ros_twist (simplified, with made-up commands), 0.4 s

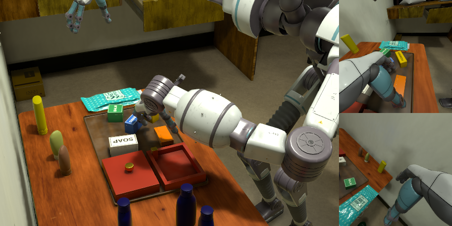R 631 -543 292, 0 0 -100, 100 0 0, 119, tips 21 -14 152, 30 130 154, 6 130 155. L 626 -121 68, -41 1 -91, -21 97 11, 106, tips 21 5 153, 30 -121 155, 6 -121 155. Base. Camera 1374 920 972, -50 -66 -56, -80 61 0

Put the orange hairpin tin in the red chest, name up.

right_twist: {linear: {x: 0.000, y: 0.000, z: 0.000}, angular: {x: 0.00, y: 0.00, z: 0.00}}
right_gripper: {position: 0.119}
right_thumb: {thumb_x: 0.000, thumb_y: 0.000, thumb_z: 0.000}
right_index: {index_x: 0.000, index_y: 0.000, index_z: 0.000}
right_middle: {middle_x: 0.000, middle_y: 0.000, middle_z: 0.000}
left_twist: {linear: {x: 0.006, y: -0.001, z: -0.012}, angular: {x: -0.17, y: 0.36, z: -0.91}}
left_gripper: {position: 0.105}
left_thumb: {thumb_x: 0.000, thumb_y: 0.000, thumb_z: 0.000}
left_index: {index_x: 0.000, index_y: 0.000, index_z: 0.000}
left_middle: {middle_x: 0.000, middle_y: 0.000, middle_z: 0.000}
cmd_vel: {linear: {x: 0.000, y: 0.000}, angular: {z: 0.000}}
